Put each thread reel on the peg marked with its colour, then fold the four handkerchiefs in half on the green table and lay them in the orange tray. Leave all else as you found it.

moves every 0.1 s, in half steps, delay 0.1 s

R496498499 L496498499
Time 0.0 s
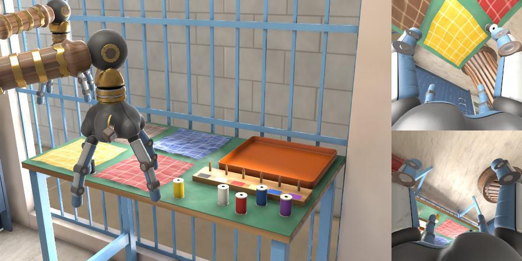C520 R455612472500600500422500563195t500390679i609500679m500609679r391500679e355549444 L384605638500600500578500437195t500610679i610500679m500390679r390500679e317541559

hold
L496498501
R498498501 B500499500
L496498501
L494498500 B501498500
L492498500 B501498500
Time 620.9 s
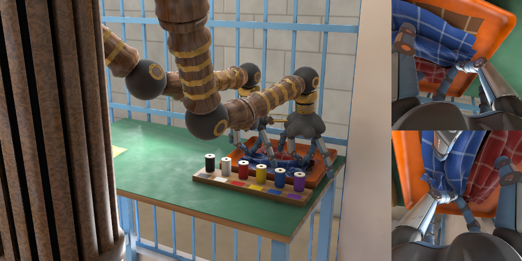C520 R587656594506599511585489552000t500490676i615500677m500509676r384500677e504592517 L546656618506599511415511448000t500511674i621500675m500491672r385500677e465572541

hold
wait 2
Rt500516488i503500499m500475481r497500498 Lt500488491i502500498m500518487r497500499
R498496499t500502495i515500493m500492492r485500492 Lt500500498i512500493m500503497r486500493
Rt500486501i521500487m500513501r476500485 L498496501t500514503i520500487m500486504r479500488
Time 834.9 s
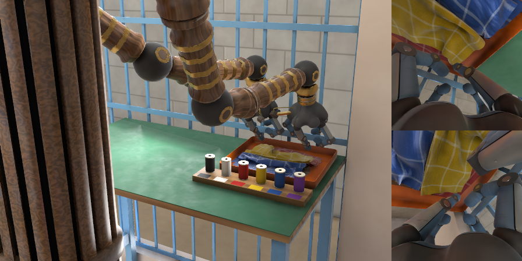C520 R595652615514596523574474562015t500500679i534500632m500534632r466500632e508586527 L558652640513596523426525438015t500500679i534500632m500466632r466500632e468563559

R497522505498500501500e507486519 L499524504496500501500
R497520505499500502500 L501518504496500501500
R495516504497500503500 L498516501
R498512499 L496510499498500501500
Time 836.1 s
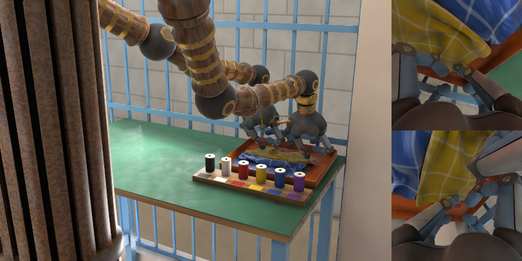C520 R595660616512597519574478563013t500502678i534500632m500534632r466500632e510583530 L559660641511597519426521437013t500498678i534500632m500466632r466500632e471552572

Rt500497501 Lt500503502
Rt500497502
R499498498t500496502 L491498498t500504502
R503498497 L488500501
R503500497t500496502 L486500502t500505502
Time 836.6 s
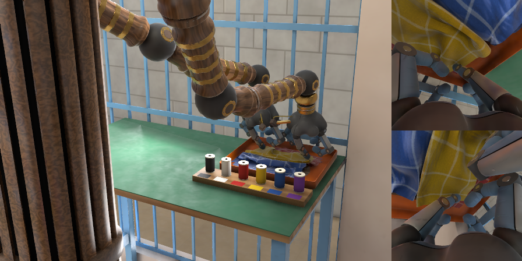C520 R596660616512597520574478563014t500500678i534500632m500534632r466500632e511583530 L559660641511597519426521437012t500498678i534500632m500466632r466500632e471553572

R503500497 L486498502t500505503
R505500496t500497502 L486498502t500505503
R505500496t500497502 L486500502t500505503
R505502496 L485500500
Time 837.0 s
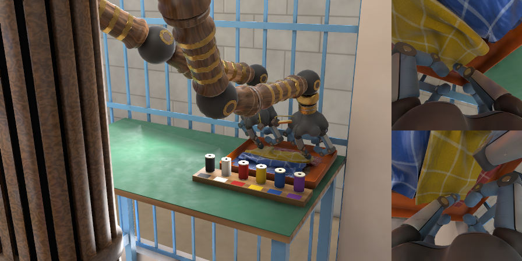C520 R597660616512597520574478563015t500500678i534500632m500534632r466500632e512583531 L558660642512597519426521437014t500500679i534500632m500466632r466500632e470554571

R505502496 L486500502
R505500495t500497502 L486500502
R505502495 L486500502
R503502497t500497502 L488500501
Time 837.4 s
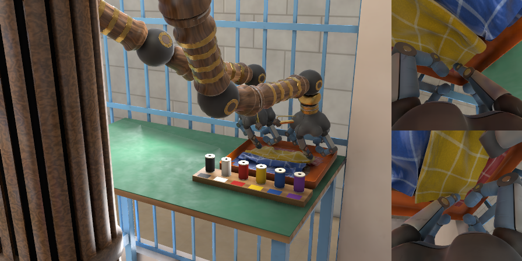C520 R598660615512597520574478563015t500500678i534500632m500534632r466500632e512583531 L556660643511597519426521437015t500500679i534500632m500466632r466500632e469556570

R503502497 L488500503
R505502495 L486500504
R505502495 L486500504
hold
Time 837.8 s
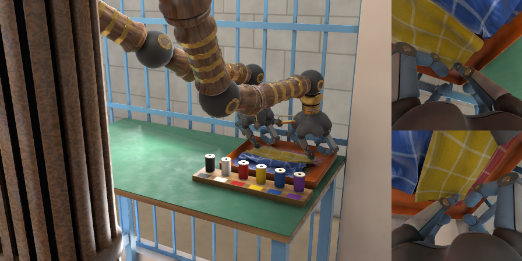C520 R599660615512597520574478563014t500500679i534500632m500534632r466500632e513582531 L555660644511597519426521437015t500501679i534500632m500466632r466500632e468557570

hold
hold
R499498496 L493496498t500502501
R499492496 L493490498
R499486496 L493484498t500501500
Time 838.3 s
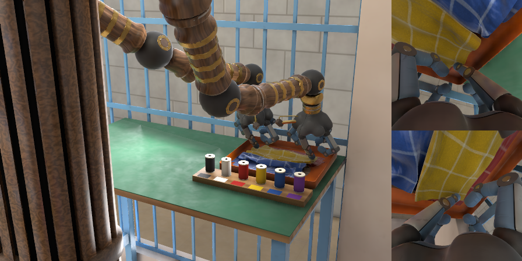C520 R600659615512597520574478563016t500499679i534500632m500534632r466500632e513582531 L555660645511597519426521437017t500502680i534500632m500466632r466500632e468558569

R497478497 L495476497t500499499
R496468495t500502499 L492468492t500498499
R495462489501500498500 L487462489501502498500t500498499
R495458483503500497500 L484460486503502497500e495524460
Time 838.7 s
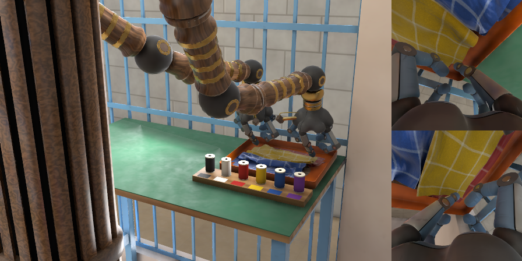C520 R600654614513597520574478563016t500498680i534500632m500534632r466500632e512583530 L554654644512597519426522437016t500501679i534500632m500466632r466500632e467563562

R494456479506502498500t500501499 L481456484506500498500
R495456472506502498500 L478454479508502498500
R495454466507502496500 L473454476508502498500
R494452464507502496500 L470454475508502498500
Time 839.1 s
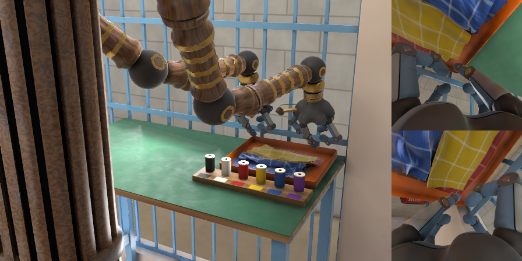C520 R599645609515596524574473561015t500500679i534500632m500534632r466500632e508588524 L550645640514596524425526439015t500500679i534500632m500466632r466500632e463572550

R492452465508502498500 L472452474508502498500
R493452467508504498500 L472452474507502496500
R495452466507504496500 L473454476507502496500
R495452466505502496500 L473454476506502498500
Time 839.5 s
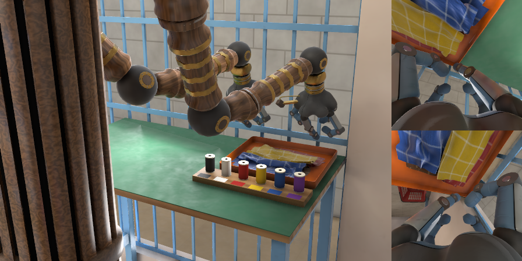C520 R599634601518594530575467557015t500500679i534500632m500534632r466500632e505592517 L544634635518594529425532442015t500500679i534500632m500466632r466500632e455579541

R494454464506502498500 L472452474506502498500
R495452466508502498500 L472452474508502498500e481518474
R495454466507502496500 L473454476508502498500e481516476
R494458471505502496500 L476460480506502498500
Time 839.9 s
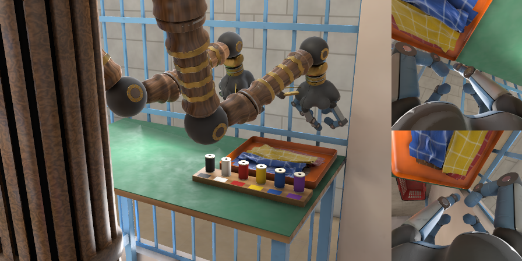C520 R598623594521592534575462554015t500500679i534500632m500534632r466500632e503595511 L539623629520592534425537446015t500500679i534500632m500466632r466500632e449584535

R493466475504502499500 L481466484505502496500
R495474483504502499500e496500499 L484476488
R497482488 L489482491502500499500
R496492495502500499500 L493490496
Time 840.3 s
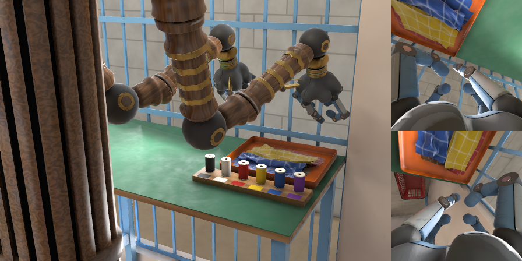C520 R597616589523590537575459552015t500500679i534500632m500534632r466500632e502596510 L535616626523590537425541448015t500500679i534500632m500466632r466500632e446587533

hold
R498498499
hold
L498500501
L502510506
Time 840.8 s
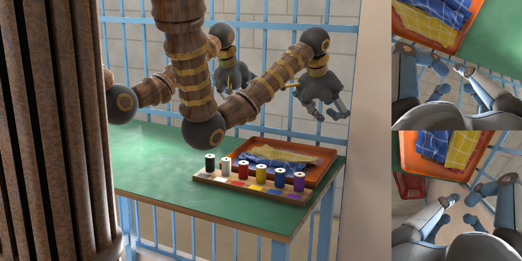C520 R597616588523590538575459552015t500500679i534500632m500534632r466500632e502596509 L535616626523590537425540448015t500500679i534500632m500466632r466500632e446587533

L507520511498498501500
L514530515494498502500
L520540521494498502500
L523544523494498502500
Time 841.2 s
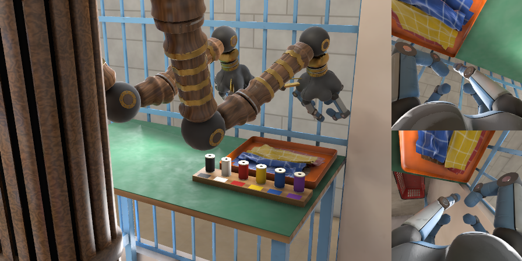C520 R597616588523590538575459552015t500500679i534500632m500534632r466500632e502596509 L538622629521591535425538446015t500500679i534500632m500466632r466500632e450584536

L521544523494498502500
L520542521494498502500
L520542521494498502500
L520542521494496502500
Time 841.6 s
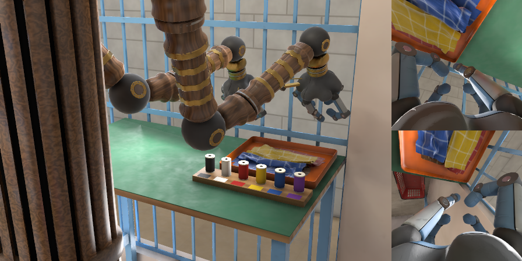C520 R597616588523590538575459552015t500500679i534500632m500534632r466500632e502596509 L543633634518593531425533443015t500500679i534500632m500466632r466500632e456579542

L520544521494496502500e533468530
L523544523494498502500
L522542521494498500500
L517538518496498499500
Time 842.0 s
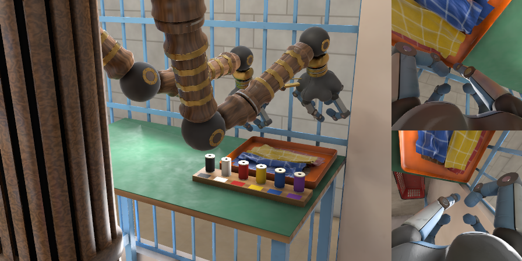C520 R597616588523590538575459552015t500500679i534500632m500534632r466500632e502596509 L549643639515595526426529439015t500500679i534500632m500466632r466500632e462572550

L512534515496500501500
L506528509496500501500
L504524505496500501500
L501524504496500501500
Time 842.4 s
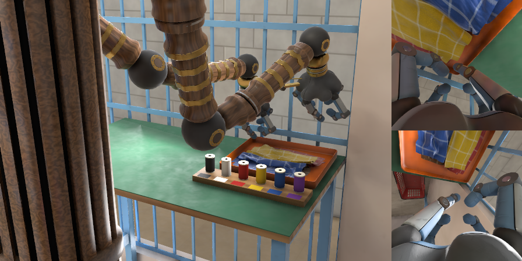C520 R597616588523590538575459552015t500500679i534500632m500534632r466500632e502596509 L552652642513596523426525438015t500500679i534500632m500466632r466500632e465567557

L503520503496500501500
L501520504
L501516502498500501500
L498512501
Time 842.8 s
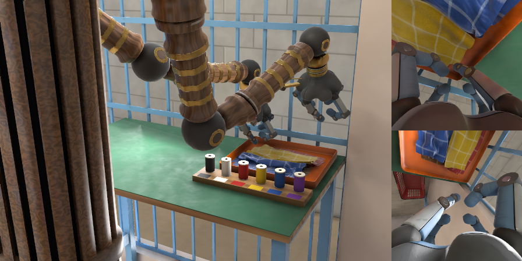C520 R597616588523590538575459552015t500500679i534500632m500534632r466500632e502596509 L553657643512597521426523437015t500500679i534500632m500466632r466500632e467563563

L498508499498500501500
L495510497
L496508499
L496506499
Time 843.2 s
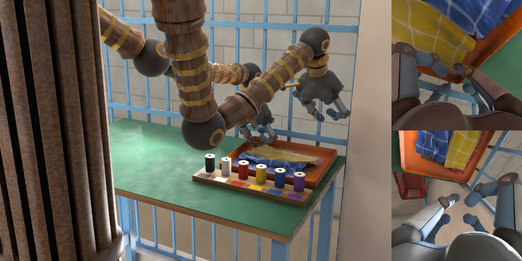C520 R597616588523590538575459552015t500500679i534500632m500534632r466500632e502596509 L553660643512597520426522437015t500500679i534500632m500466632r466500632e467562565

L498502499
L498500499498500501500
L500498500
L501498502
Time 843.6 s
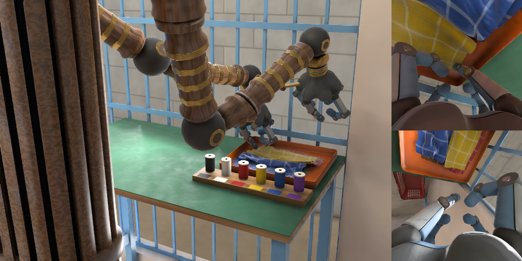C520 R597616588523590538575459552015t500500679i534500632m500534632r466500632e502596509 L554661643511598519426521437014t500500678i534500632m500466632r466500632e468560567

L501498502502500499500
L503498503
L502498501
L502498501
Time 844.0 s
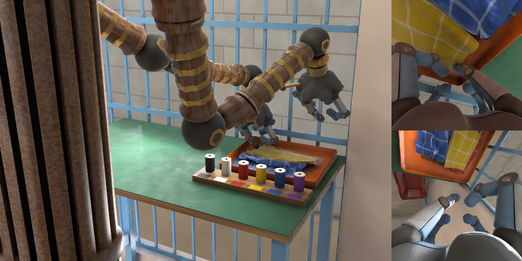C520 R597616588523590538575459552015t500500679i534500632m500534632r466500632e502596509 L555661644511597520426522437014t500499678i534500632m500466632r466500632e468558569

L501498504t500501501
L501496504
L502496501t500502502
L502498501501500498500t500502501
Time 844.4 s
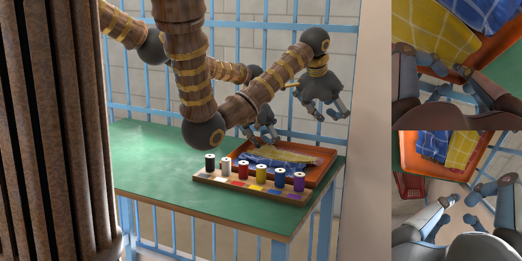C520 R597616588523590538575459552015t500500679i534500632m500534632r466500632e502596509 L557661645511597520426521437013t500499678i534500632m500466632r466500632e470553574

L501498502t500503501
L500498500t500499499
L499496502t500504502e505446555
Le500454548
